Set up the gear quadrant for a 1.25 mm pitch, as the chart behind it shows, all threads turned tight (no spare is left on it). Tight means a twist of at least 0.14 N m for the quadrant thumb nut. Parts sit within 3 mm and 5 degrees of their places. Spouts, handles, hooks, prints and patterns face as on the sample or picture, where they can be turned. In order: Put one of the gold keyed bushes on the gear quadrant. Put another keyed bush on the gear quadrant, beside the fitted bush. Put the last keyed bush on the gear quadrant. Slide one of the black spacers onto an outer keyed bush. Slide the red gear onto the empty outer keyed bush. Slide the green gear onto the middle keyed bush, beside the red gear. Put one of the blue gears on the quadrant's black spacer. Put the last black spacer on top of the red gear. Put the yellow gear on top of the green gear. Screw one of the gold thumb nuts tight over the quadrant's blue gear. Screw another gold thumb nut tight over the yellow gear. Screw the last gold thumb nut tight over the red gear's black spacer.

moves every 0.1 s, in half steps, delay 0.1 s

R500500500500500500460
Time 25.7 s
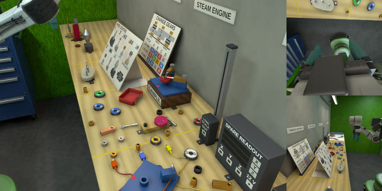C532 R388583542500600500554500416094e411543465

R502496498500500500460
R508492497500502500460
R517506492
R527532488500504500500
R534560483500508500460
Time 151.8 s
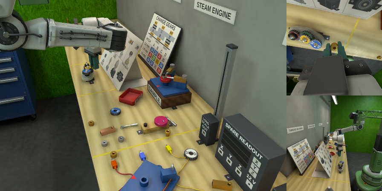C532 R428643552500600499574500432024e468575481

R431518558502470500500
R448526546502474500500
R471528526500484500500
R489522510500492500500
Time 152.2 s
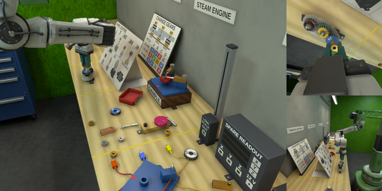C532 R417647562500600500585500447024e458576490

R498512500
hold
R500500500
hold
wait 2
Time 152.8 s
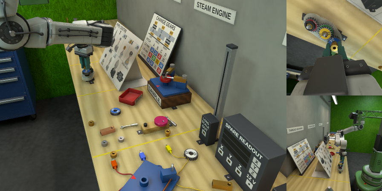C532 R416650562500600500586500448024e456577491

R500500500
R502502500
R502506500
R500508498
R498510498
R500510500
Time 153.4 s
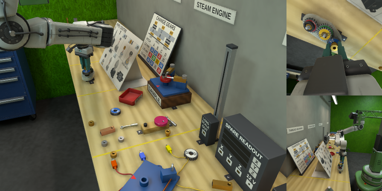C532 R417651562500600500586500448024e456578491

R500508500
R500498500
hold
hold
hold
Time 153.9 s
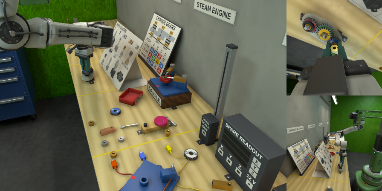C532 R417652562500600500586500448024e456578491

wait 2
R500498500500546500500
R500500500500592500500
R500500500500610500500
R500500500500612500500
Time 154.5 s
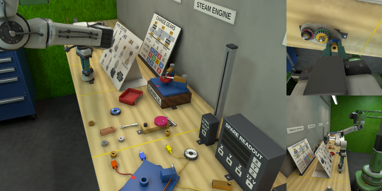C532 R417652562500600500557500418024e456579491

R500500500500612500500e497518494
R500500500500612500500
R500500500500612500500
R500500500500612500500
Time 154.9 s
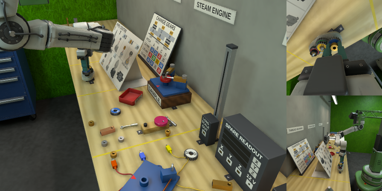C532 R417652562500600500469500405024e455583490

R500500500500614500500e495518495
R500500500500614500500
R500500500500612500500
R500500500500612500500
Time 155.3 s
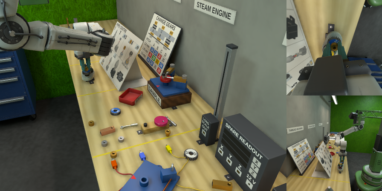C532 R417652562500600500409500459024e454586489

R500500500500612500500e491522495
R500500500500612500500
R500500500500612500500
R500500500500612500500
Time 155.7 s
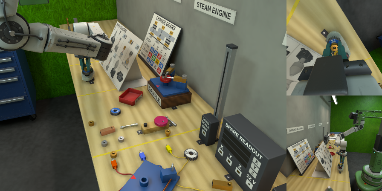C532 R417652562500600500404500529024e453589488

R500500500500614500500
R500500500500614500500e487524496
R502500500500612500500
R502500500500612500500
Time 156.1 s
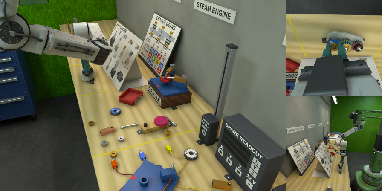C532 R416652562500600500456500590024e451593487

R502500500500612500500
R502500500500612500500
R502500500500612500500e483526494
R502500500500606500510
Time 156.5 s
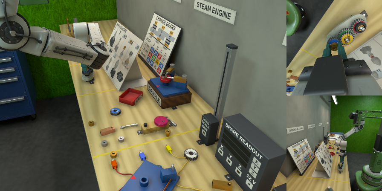C532 R416652562500600500536500593024e449598486

R502500500500568500506
R502500500500526500500
hold
hold
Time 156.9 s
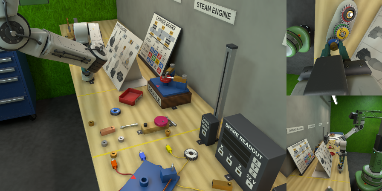C532 R417652562500600500570500571030e447601485

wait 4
R498498500
hold
R498498500
hold
hold
R500500500500454500500
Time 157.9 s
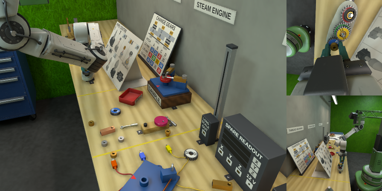C532 R417652562500600500570500572030e446601485

R500500500500406500500
R500498500500388500500
R500498500500386500500
R500500498500386500500
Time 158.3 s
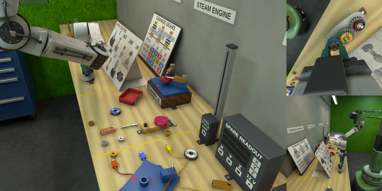C532 R416652562500600500513500599030e449596486

R500500498500386500500
R500498500500386500500e509484505
R500498500500386500500
R500500500500386500500
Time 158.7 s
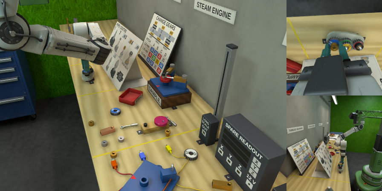C532 R416652562500600500435500576030e452592488

R500500500500386500500
R500498500500386500500
R500498500500384500500
R500498500500384500500
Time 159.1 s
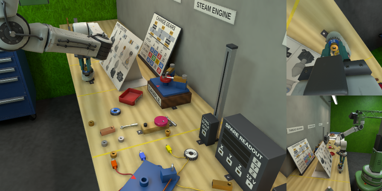C532 R416652562500600500401500513030e453588489

R500500500500386502500e504488501
R500500500500386502500
R500500500500386500500
R500500500500386500500
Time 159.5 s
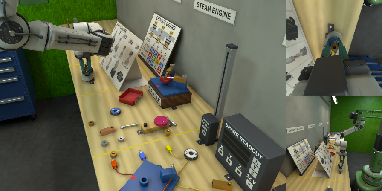C532 R417652562500600500424500435030e454585489

R500498500500386500500
R500498498500386500500e503490504
R498498498500386500500
R498500500500386500500
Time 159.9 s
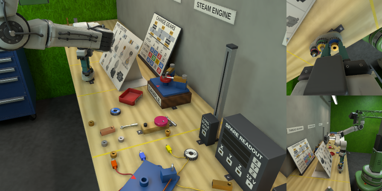C532 R417652562500600500497500400030e455581490

R500500500500386500500
R500500500500386500500
R500498500500386500500
R500498500500384500500e500496502
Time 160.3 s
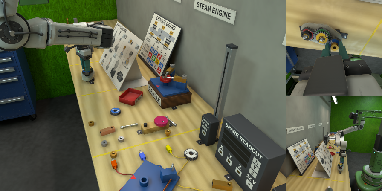C532 R416652562500600500572500431030e456578491

R500500500500392500500
R500500498500432500500
hold
R500498500500496500500
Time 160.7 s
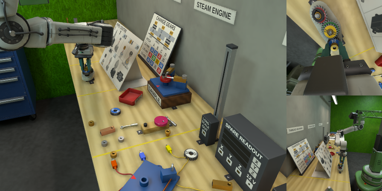C532 R416652562500600500600500496030e456577492

R500500500500500500483
hold
hold
hold
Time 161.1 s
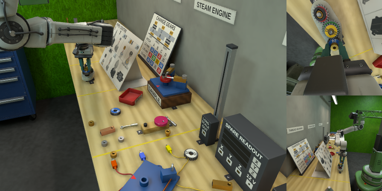C532 R417652562500600500600500496030e456577492

hold
hold
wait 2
R500500500500546500500
R500500500500594500500
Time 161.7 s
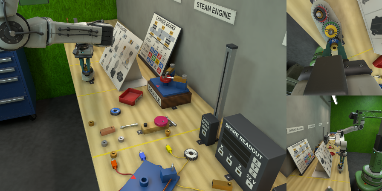C532 R417652562500600500600500493024e456577492

R500500500500612500500
R500500500500614500500
R500500500500614500500
R500500500500614500500e497518494
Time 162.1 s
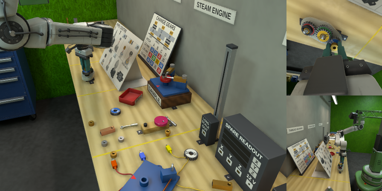C532 R417652562500600500571500430024e456578491

R498500500500614500500
R498500500500616500500
R498500500500616500500
R500500500500614500500
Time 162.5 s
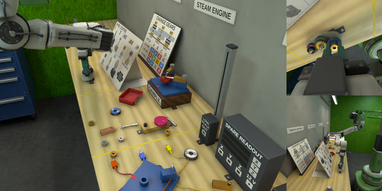C532 R417652562500600500484500401024e455582490

R500500500500614500500e495520493
R500500500500614500500
R498500500500614500500
R498500500500614500500
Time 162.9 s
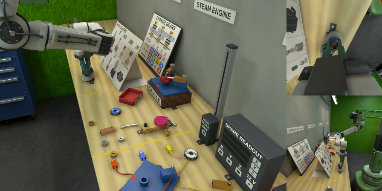C532 R417652562500600500416500445024e454586489

R498500500500614500500
R500500500500614500500e493522493
R500500500502616500500
R500500500500616500500
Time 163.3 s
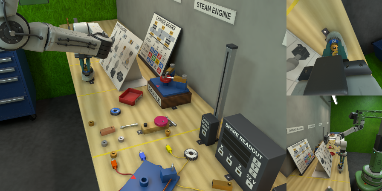C532 R417652562500600500401500515024e453588488

R500500500500614500500
R498500500500614500500
R498500500500614500500e487526494
R500500500500614500500
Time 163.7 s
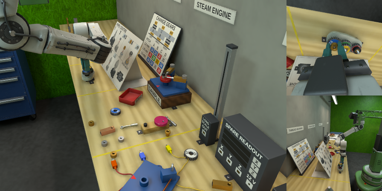C532 R417652562500600500454500589024e451594487

R500500500500614500500
R500500500500614500500
R500500500500616500500
R500500500500608500510
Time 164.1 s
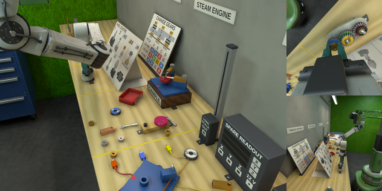C532 R417652562500600500535500594024e448599486

R500500500500568500506
R500500500500526500500
hold
hold
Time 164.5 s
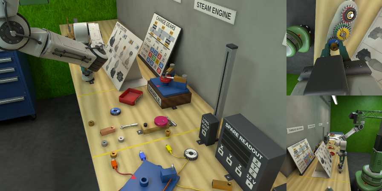C532 R417653562500600500570500571034e447600485

hold
hold
hold
R498498500500452500500
R498498500500406500500e509486505
